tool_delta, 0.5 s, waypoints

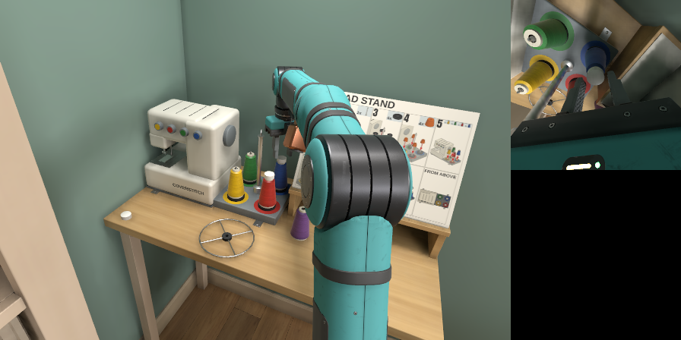R 105 467 892, 1 100 -1, 93 0 37, 38. Base. Camera 632, 2 51 86, 100 -4 0

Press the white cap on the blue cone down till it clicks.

R500499495500501500462 B500500500
